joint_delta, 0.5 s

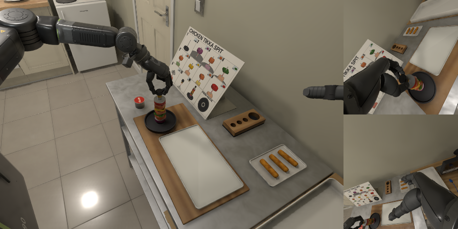R joints 91 56 -41 98 -98 90 -84, 505 -258 504, 28 77 -57, 81 -51 -29, 96, tips 15 -12 123, 21 106 124, 4 106 125, -13 107 122, -28 104 102. L joints 103 53 -110 88 105 -44 -11, 551 247 190, 0 0 -100, -75 66 0, 21, tips 23 -27 124, 24 -66 125, 5 -61 124, -10 -42 56, -22 -42 51. Torso joints 389. Camera 189 -271 675, 45 55 -70, 78 -62 2

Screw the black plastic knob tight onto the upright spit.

R500501500501501500501500 L534506490529455487605509t500506500i499494500m500495500r500501500l500501501
